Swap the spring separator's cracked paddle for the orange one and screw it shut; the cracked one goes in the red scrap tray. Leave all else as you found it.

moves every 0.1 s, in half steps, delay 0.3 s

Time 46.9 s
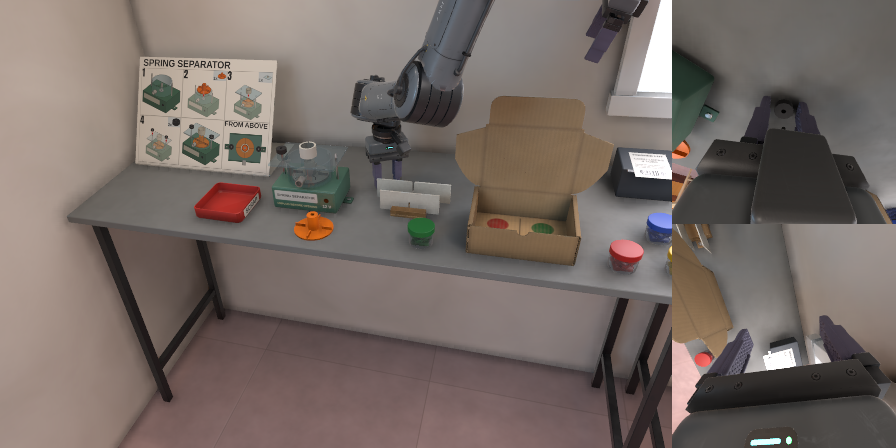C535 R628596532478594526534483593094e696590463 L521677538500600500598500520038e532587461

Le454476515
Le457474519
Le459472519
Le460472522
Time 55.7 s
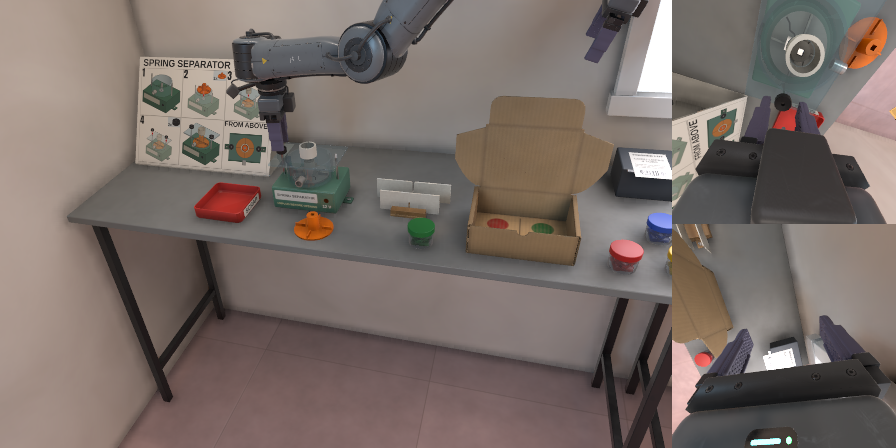C535 R628596532478594526534483593094e696590463 L458643535500600500488500401038e512573479

L499520497
L498512499
L499506502
hold
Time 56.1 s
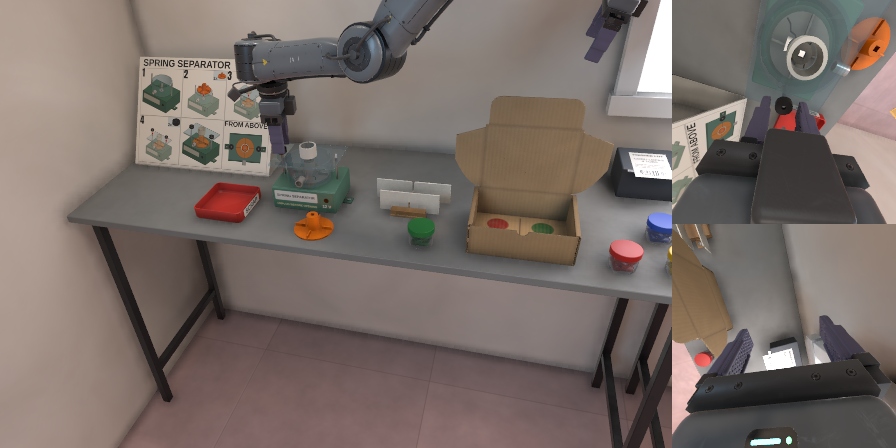C535 R628596533478594526534483592094e696590463 L458646535500600500487500401038e511573478

hold
hold
L500500500500500500476
hold
hold
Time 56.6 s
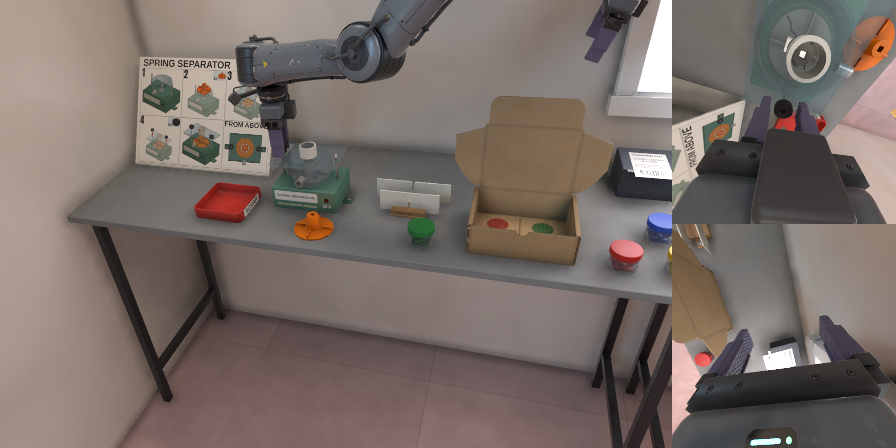C535 R628596532478594526534483593094e696590463 L458647535500600500488500401038e511573477

hold
hold
hold
L500500500500476500500e514512502
L500500500500432500500
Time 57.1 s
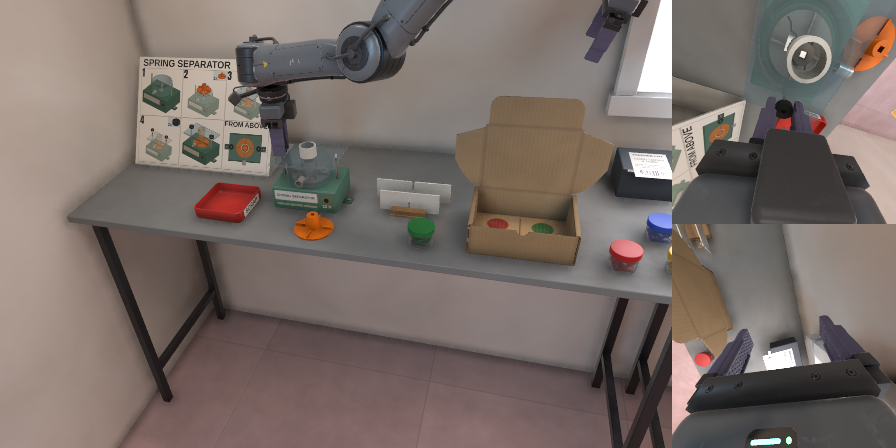C535 R628596533478594526534483592094e696590463 L458647535500600500488500401025e511573477

L500500500500404500500
L500500500500396500500
L500500500500394500500
L500500500500394500500
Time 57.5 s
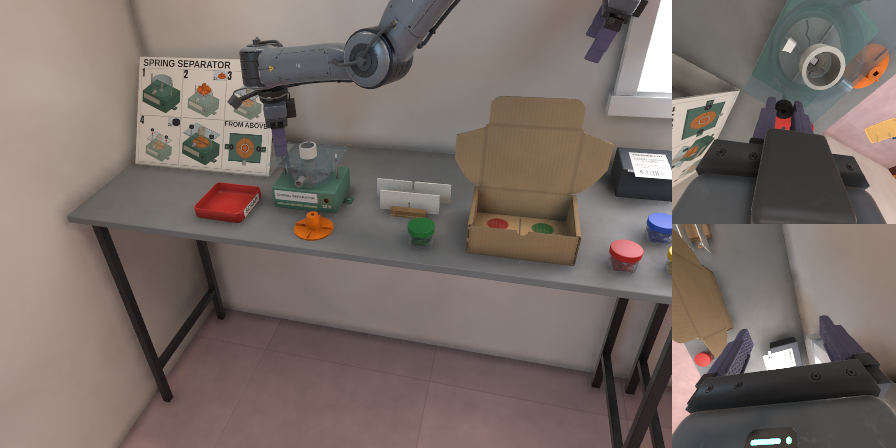C535 R628596532478594526534483592094e696591463 L458647535500600500512500401025e514576478

L500500500500394500500
L500500500500394500500
L500500500500394500500
L500500500500396500500
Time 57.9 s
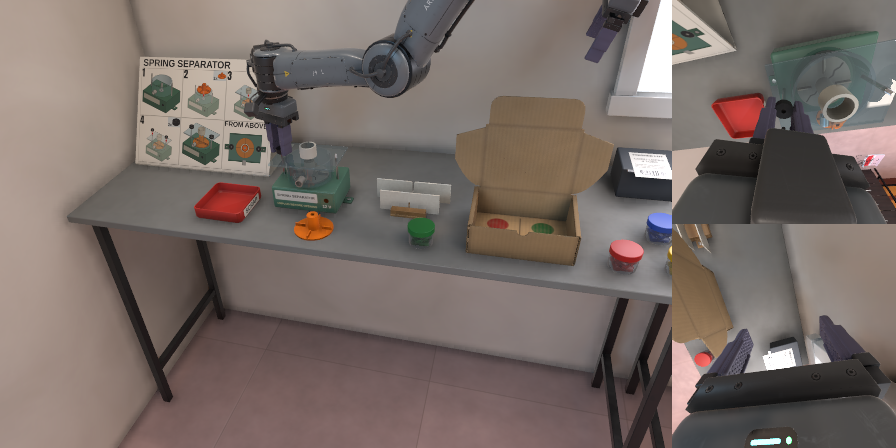C535 R628596532478594526534483592094e696591464 L458647535500600500585500447025e522580479

L500500500500396500500
L500500500500394500500
L500500500502394501500
L500500500502396501500
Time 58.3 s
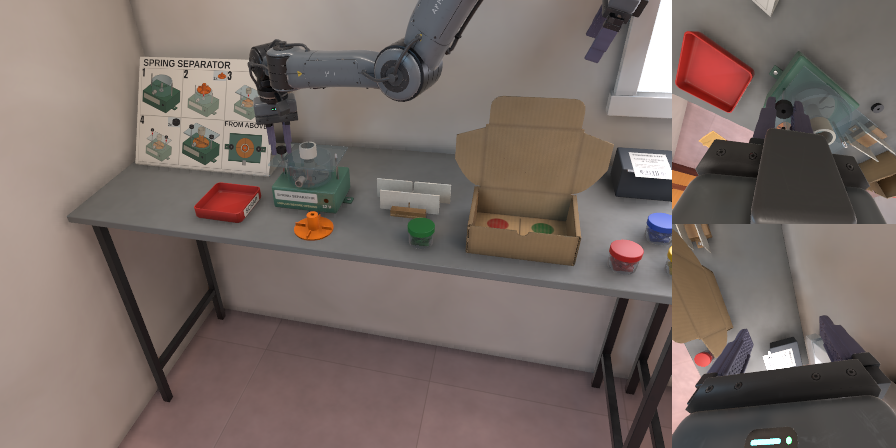C535 R628596533478594526534483592094e696591464 L458647535500600500599500515025e527582479

L500500500500396500500
L500500500500396500500
L500500500500396500500
L500500500500396500500
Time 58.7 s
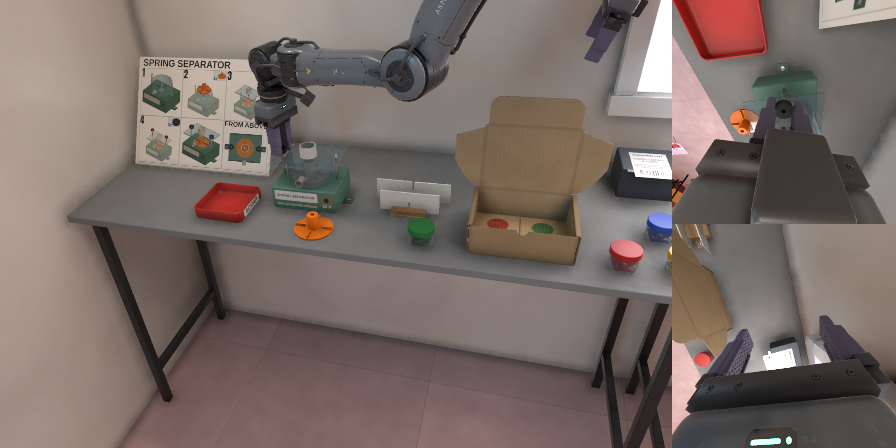C535 R628596533478594526534483592094e696591463 L458647535500600500549500587025e530583481

L498500499500396500500
L498500499500396500500
L498500499500396500500
L500500500500396500500
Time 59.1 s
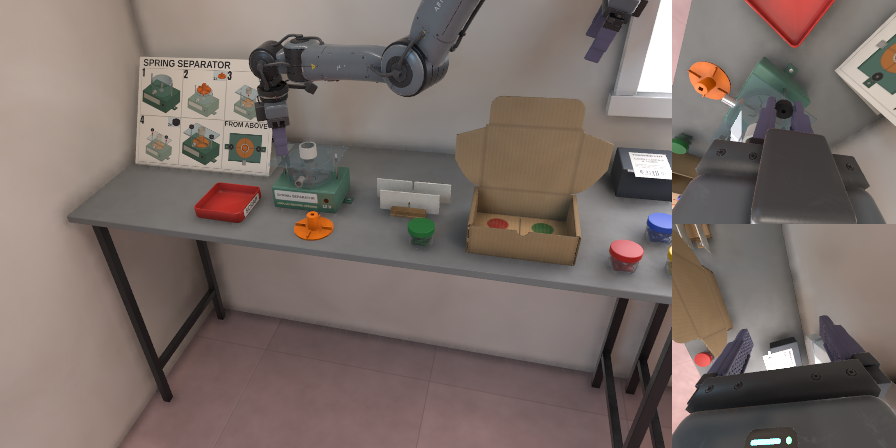C535 R628596533478594526534483592094e696591463 L458647535500600500480500598025e530582484

L500500500500396500500
L498500499500396500500
L499500497502396501500
L499500497502396501500
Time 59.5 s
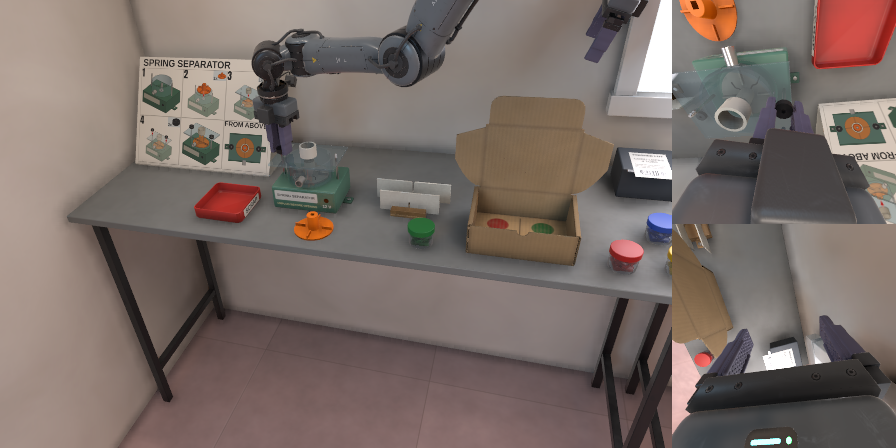C535 R628596533478594526534483592094e696591463 L458647535500600500411500545025e530579490

L501500498500420500500
L501500498500462500500
hold
hold
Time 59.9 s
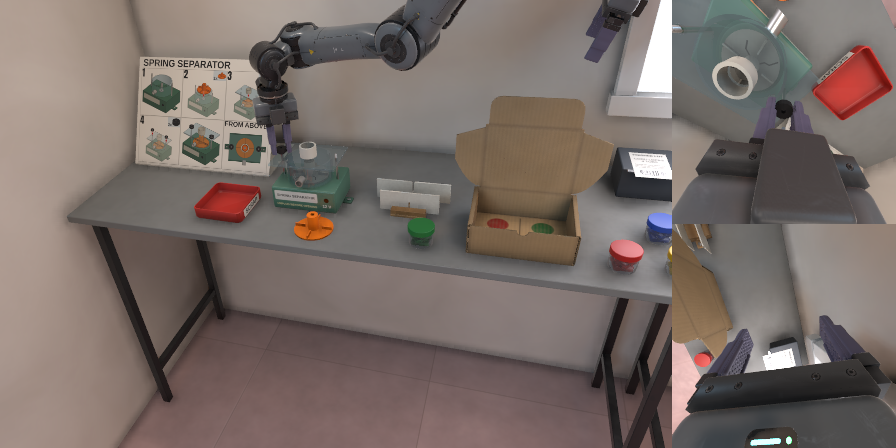C535 R628596533478594526534482592094e696591463 L458647535500600500405500469025e529574499

L501500498500500500500
hold
hold
hold
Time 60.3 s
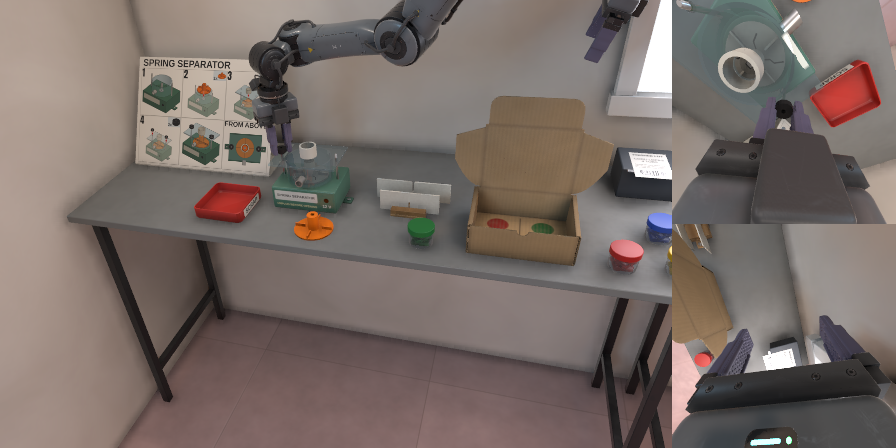C535 R628596533478594526534483592094e696591463 L458647535500600500408500460025e528573501

L501500498500502500510
L501500498500502500509
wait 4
L499500502500506500500
L499500502500540500500
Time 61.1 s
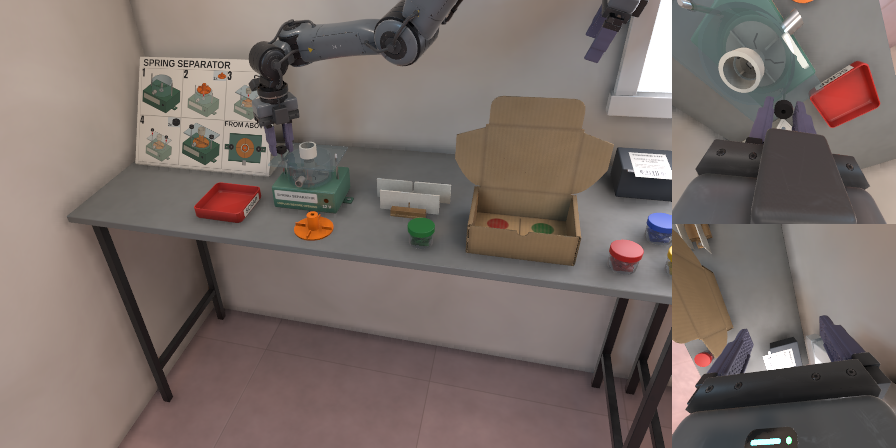C535 R628596533478594526534483593094e696591463 L458647535500600500409500459035e529573501

L500500500500580500500
L501500498500600500500
L500500500500604500500
L499500502500604500500
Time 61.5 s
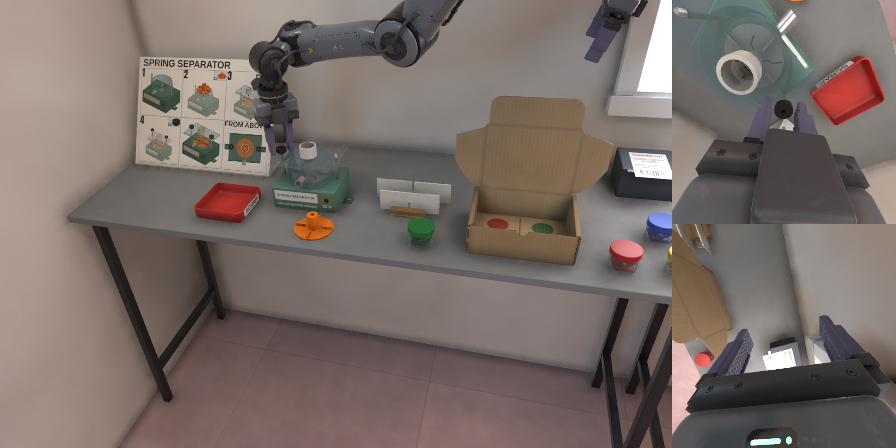C535 R628596533478594526534483592094e696591463 L458647535500600500404500472034e529574500

L500500500500604500500
L499500497500604500500
L500500500500604500500
L500500500503602499500
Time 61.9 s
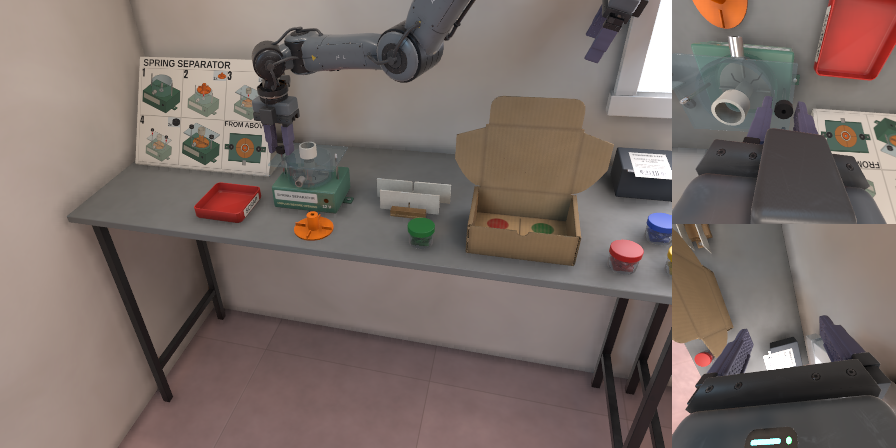C535 R628596532478594526534483593094e696591463 L458647535500600500412500548034e529579491

L500500500503604499500
L500500500500604500500
L499500502500604500500
L500500500500604500500
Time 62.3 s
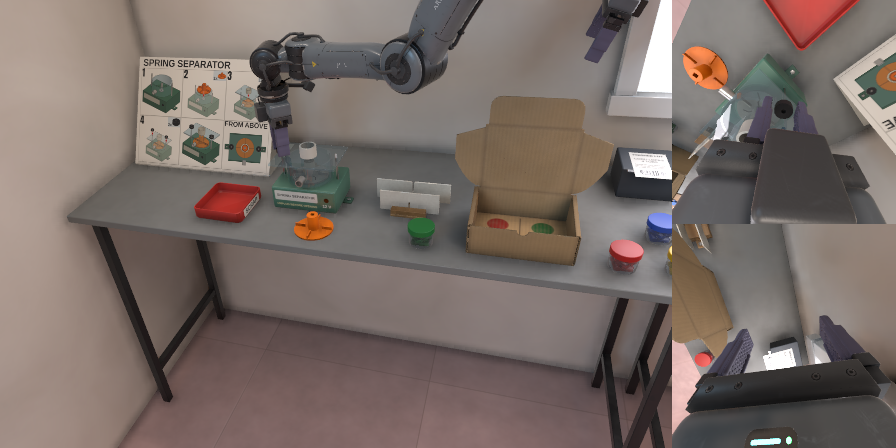C535 R628596533478594526534483593094e696591463 L458647535500600500474500597034e530582485

L500500500500602500500
L500500500500602500500
L498500499500604500500
L500500500500604500500
